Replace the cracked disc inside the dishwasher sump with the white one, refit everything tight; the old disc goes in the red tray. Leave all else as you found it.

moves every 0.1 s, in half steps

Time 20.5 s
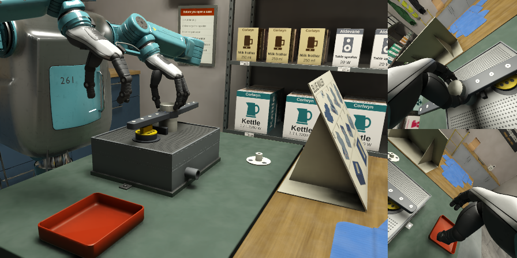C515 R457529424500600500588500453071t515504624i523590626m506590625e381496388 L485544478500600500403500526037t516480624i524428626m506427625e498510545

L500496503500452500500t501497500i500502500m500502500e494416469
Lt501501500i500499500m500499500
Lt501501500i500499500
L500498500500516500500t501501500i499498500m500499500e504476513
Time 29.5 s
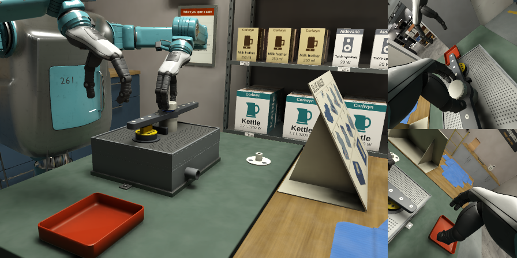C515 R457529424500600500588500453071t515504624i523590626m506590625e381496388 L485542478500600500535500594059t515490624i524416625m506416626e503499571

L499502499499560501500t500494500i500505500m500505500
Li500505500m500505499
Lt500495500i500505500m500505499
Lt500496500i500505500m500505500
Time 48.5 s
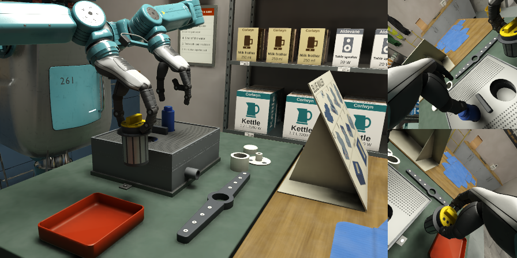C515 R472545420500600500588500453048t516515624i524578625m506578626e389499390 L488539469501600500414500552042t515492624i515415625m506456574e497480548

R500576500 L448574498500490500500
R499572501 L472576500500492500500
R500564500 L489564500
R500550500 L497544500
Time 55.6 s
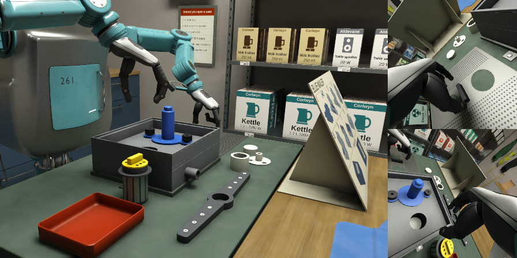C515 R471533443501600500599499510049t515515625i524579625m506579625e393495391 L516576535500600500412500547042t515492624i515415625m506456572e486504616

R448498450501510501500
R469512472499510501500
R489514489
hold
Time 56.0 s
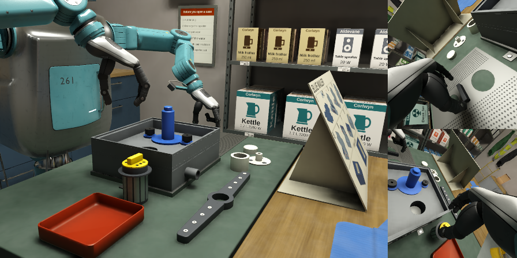C515 R463534436500600500600500504049t515515625i524579625m506579625e383496389 L516575535500600500412500547042t515492624i515415625m506456574e486504616

hold
R500500500
hold
Lt500501500i500499500m500500501
Lt500505501i502494501m499499512
Lt500512501i505486501m499489533
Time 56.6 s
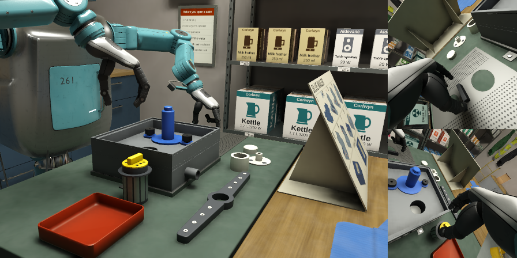C515 R463534436500600500600500504049t515515625i524579625m506579625e383496389 L516575535500600500412500547048t515496625i516410626m505456582e486504616

Lt500516499i506483499m499459546
Lt500514498i506488498m501445536
Lm501453516
Lm501473502
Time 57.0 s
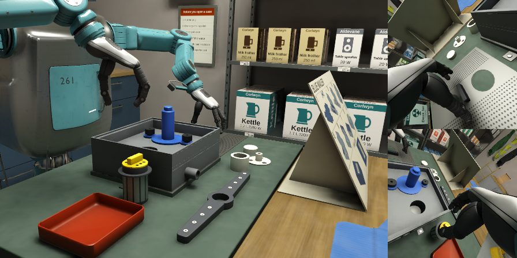C515 R463534436500600500600500504049t515515625i524579625m506579625e383496389 L516575535500600500412500547096t515512623i523395624m506400626e486504616

hold
hold
L500486500
L501474499500502500500t500492502i500503501m500503500
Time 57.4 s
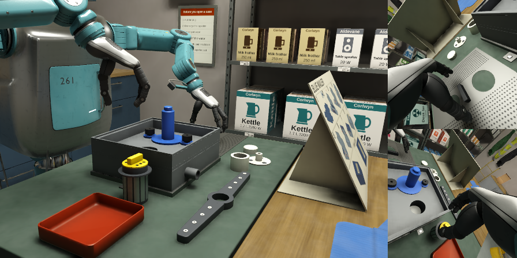C515 R463534436500600500600500504049t515515625i524579625m506579625e383496389 L516574535500600500412500547096t515512623i523395624m506394625e486503617

L500476497500514500500t500487502i500508501m500508500
L500484494500528500500t500484501i500511501m500512500
L499486490500536500500t500488500i501511500m500512500
L496484482500538500500t500490500i501510500m500512500
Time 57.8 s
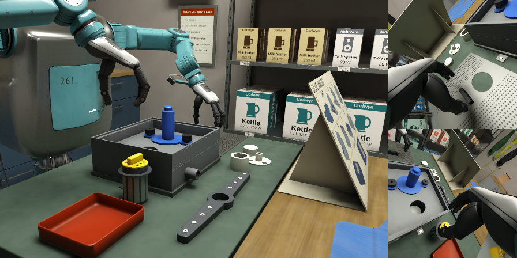C515 R463534436500600500600500504049t515515625i524579625m506579625e383496389 L515570534500600500423500564071t515494625i524408626m506407625e485502619

L493478476499540501500t500489500i500510500m500512500
L494474472499540501500t500487500i500511500m500512500e506480494
L493470467500538500500t500489500i500510500m500512500
L490466462500538500500t500497500i500510500m500507500
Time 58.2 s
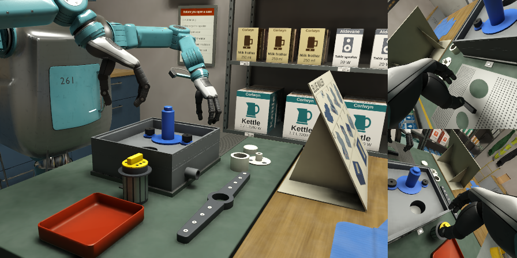C515 R463534436500600499600500504049t515515625i524579625m506579625e383496389 L514564527500600500443500582044t515481625i524422626m506423626e486499617

L487466459500538500500t500498500i500506500m500505500
L487462456500538500500t501500500i500501500m500501500
L489460452500538500500t501493499i500503499m500504499
L489460449500538500500t500499500m500501500
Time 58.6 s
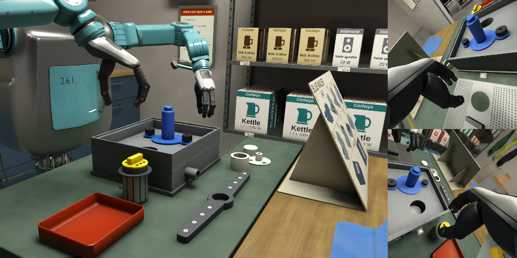C515 R463534436500600499600500504049t515515625i524579625m506579625e383496389 L511556518500600500468500595036t515478624i524427625m506427625e490495612

L486460446500538500500t500493499i499505499m500504499
L485460445500538500500t500502500i500500501m501500500
L485460445500538500500t500502500
L485462445499538501500i500498500
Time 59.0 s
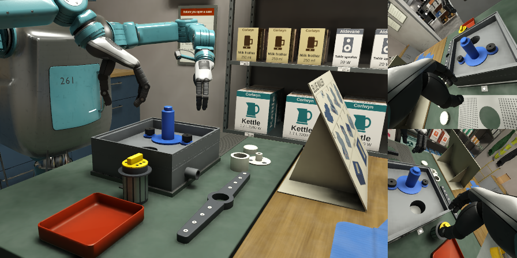C515 R463534436500600499600500504049t515515625i524579625m506579625e383496389 L508548507500600500494500600036t515478624i524428626m507427625e495491602

L486466443499540501500
L486468443500540500500e522490439
L486472443500538500500e519488436
L485474445500538500500
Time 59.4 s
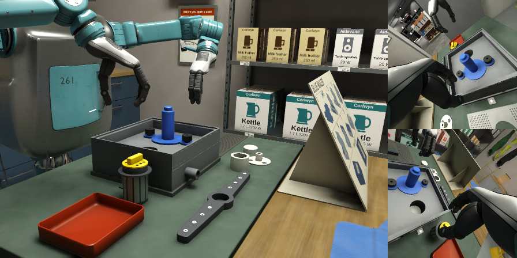C515 R463534436500600499600500504049t515515625i524579625m506579625e383496389 L506542496500600500519500598037t515479624i523427625m507427625e499489589

L486480446500538500500
L488486448499538499500
L489490449499538499500
L488496450500538500500
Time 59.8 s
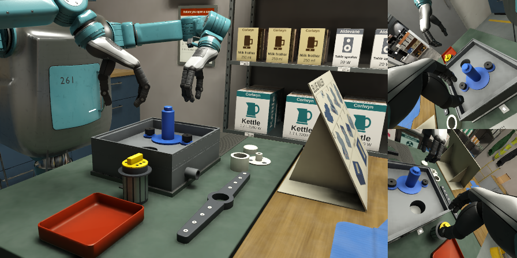C515 R463534436500600499600500504049t515515625i524579625m506579625e383496389 L503539484500600500548500588037t515479624i523427625m507427625e502490575

L488502453500538500500
L489510458500538500500
L490520465500538500500e496514436
L492528469500538500500
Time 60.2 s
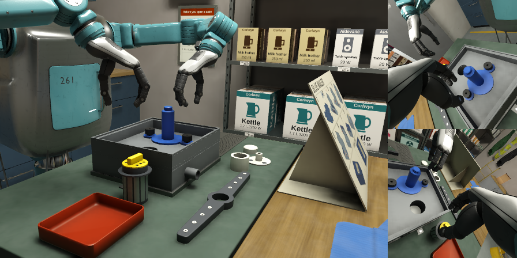C515 R463534436500600499600500504049t515515625i524579625m506579625e383496389 L500541476500600500570500571037t515479624i523427625m507427625e502494560

L493538473500538500500
L493546476500538500500
L496558482499536499500
L497564489499534499500
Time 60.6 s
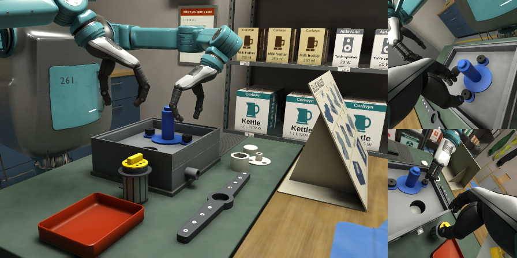C515 R463534436500600499600500504049t515515625i524579625m506579625e383496389 L499552471500600500587500550037t515479624i523427625m507427625e500500548

L499564496500526500500
L500556497501516499500e490524476
L500542497e494514486
L500526500
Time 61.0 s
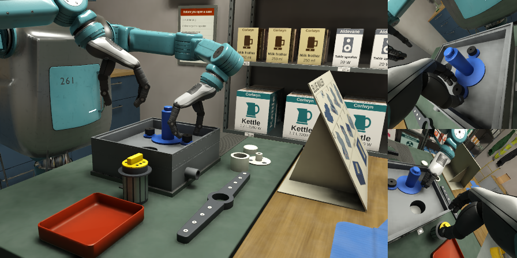C515 R463534436500600500600500504049t515515625i524579625m506579625e383496389 L499562471500600500591500541037t515479624i523427625m507427625e498506542

L500512500500500500500
hold
hold
hold
L500500500t500495500i500504500m500504500
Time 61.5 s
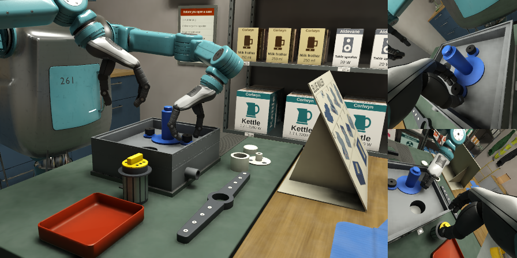C515 R463534436500600500600500504049t515515625i524579625m506579625e383496389 L499563471500600500591500541036t515479624i523427625m507427625e498507542

L500502500
Lt500495500i500504500m500505500
Lt500496500i500504500m500504500
Lt500496500i500504500m500504500
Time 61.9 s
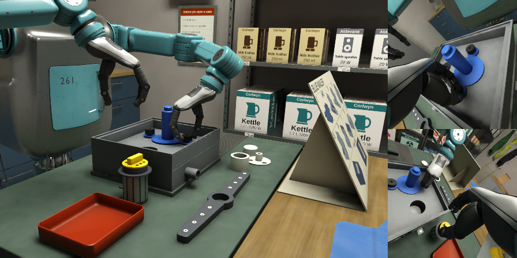C515 R463534436500600500600500504049t515515625i524579625m506579625e383496389 L499563471500600500591500541026t515474624i523432625m507433625e498507542

Lt500501500i500504500m500504500
Lt500502500i500504500m500504500
Li500499500m500505500
Lt501490498i500503499m499503499
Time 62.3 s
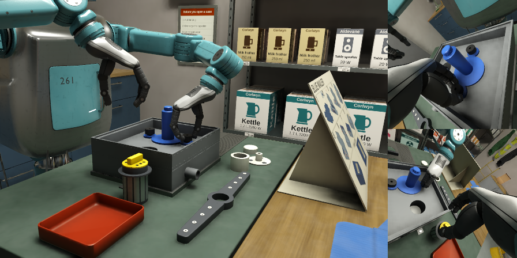C515 R463534436500600500600500504049t515515625i524579625m506579625e383496389 L499563471500600500591500541024t515475624i524435625m507437626e498507542

L501500501500494500500t502480495i499508498m499507497
L501500501500460500500t502477493i499510497m499509495
L500500500500422500500t501483495i499508497m500507496e525486582
L500500500499400499500t501482495i499509498m500508497
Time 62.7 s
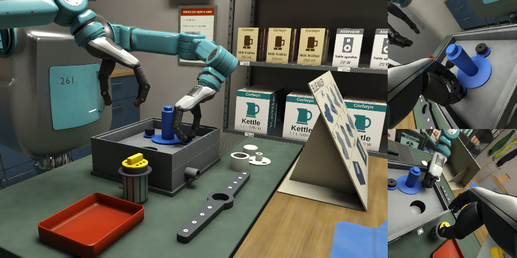C515 R463534436500600500600500504049t515515625i524579625m506579625e383496389 L499563471500600501571499571020t515471624i524436625m506437624e500506550

L500500500499398499500t501481495i498509498m500509497
L500500500499410501500t502479493i498510497m499510496e507438552
L500500500499424501500t502476492i498512496m499511495
L500500500500430500500t503475491m499512495
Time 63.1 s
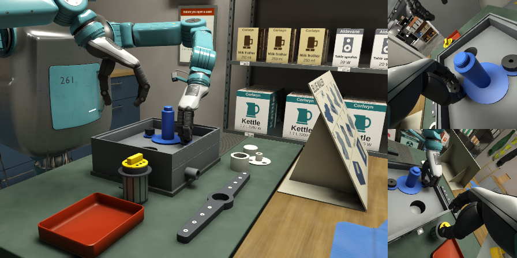C515 R463534436500600500600500504049t515515625i524579625m506579625e383496389 L499563471501600501517499598019t515471624i524437625m506437625e502494562

L500500500499434501500
L500500500499438501500e493462493
L497500500499440501500e503510506
L499500499500450500500t501486496i499507498m500507497e507534507
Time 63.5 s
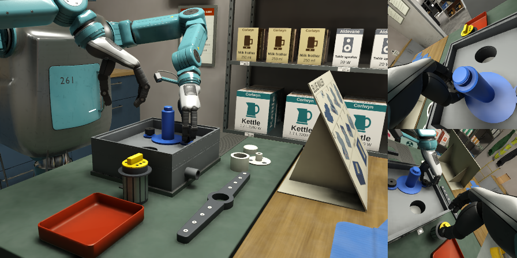C515 R463534436500600500600500504049t515515625i524579625m506579625e383496389 L499563471500600500475500597019t514471624i524437625m506437625e501487561

L501498499500472500500t500499500i500501500m500501500
L501498499500490500500t501501500i500499500m500499500
Lt501501500i500498500m500499500
L500500500500510500500t501501500i500498500m500498500e499490499
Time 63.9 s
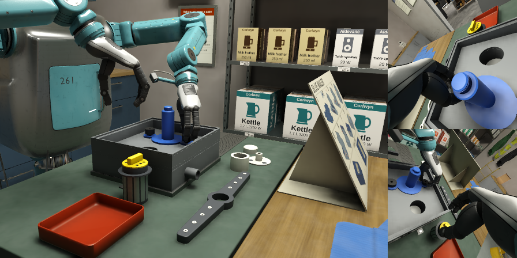C515 R463534436500600499600500504049t515515625i524579625m506579625e383496389 L499563471500600500468500595024t515474624i525435625m506435625e502490562

L500500500501534501500t500502500i500497500m500498500e497482500
L500500500501554501500t500507500i500493500m500493500
L501498499500562500500t500506500
L501500499499566499500t500503500i499496500e508564511
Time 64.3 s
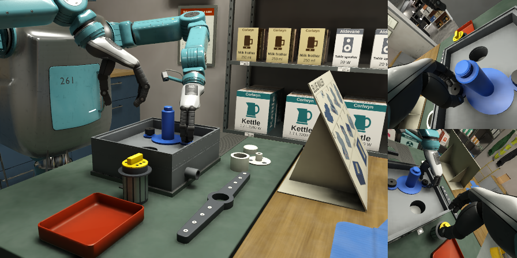C515 R463534436500600499600500504049t515515625i524579625m506579625e383496389 L499563471500600501504499600036t515479624i525428625m506429625e502489562

L500500500500570500500m501498500e507594507
L501502501500574500500e501598490
L497498494499558501500
L492494486
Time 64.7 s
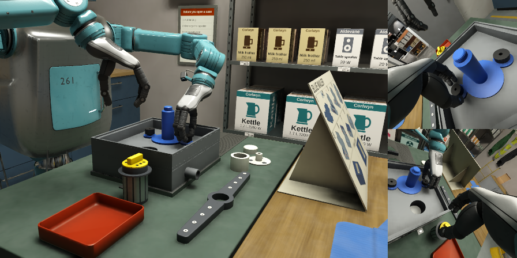C515 R463534436500600500600500504049t515515625i524579625m506579625e383496389 L499563470499600500546500589036t515479624i524427625m507427625e502506561

L490490484
Lt501500500
Lt501497500
hold
Lt501495499
L496500499500502500500t501494499
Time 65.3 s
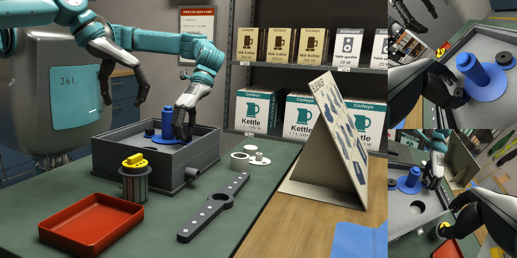C515 R463534436500600499600500504049t515515625i524579625m506579625e383496389 L498562469500600500546500589040t515483625i524427625m507427625e502506559

L484500499t501493499
L475500497t501493499
L470498487t501492499
L475498477t501490499
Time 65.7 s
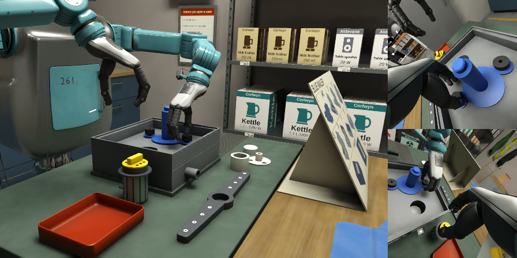C515 R463534436500600499600500504049t515515625i524579625m506579625e383496389 L494562468499600500547500588041t516484625i524427625m507427625e502505558

L489500469t500489499
L504502467t498490499
L519502473t495494499
L528502483t494498499
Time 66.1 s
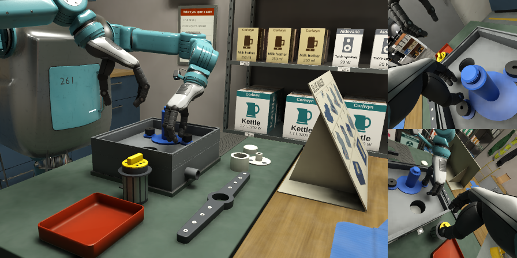C515 R463534436500600499600500504049t515515625i524579625m506579625e383496389 L494562462499600500547500588030t517473624i524427625m507427625e501506553

L528502497t497502500
L528500509t498505501
L521500521t499508501
L514502531t499510502
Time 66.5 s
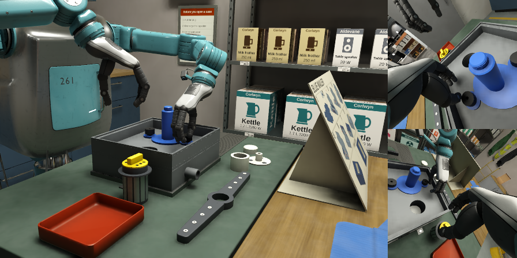C515 R463534436500600500600500504049t515515625i524579625m506579625e383496389 L499561463500600500547500588029t513472623i524427625m507427625e501507553

L498502533t501510502
L484504530t503510502
L473506518t504508501
L467506507t506505501
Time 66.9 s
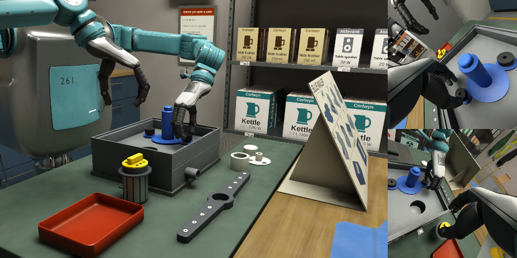C515 R463534436500600500600500504049t515515625i524579625m506579625e383496389 L497561468500600500547500588039t511482625i524427625m507427625e502506558

L469506494
L476506481t506499500
L486506472t504496500
L500506469t502493499
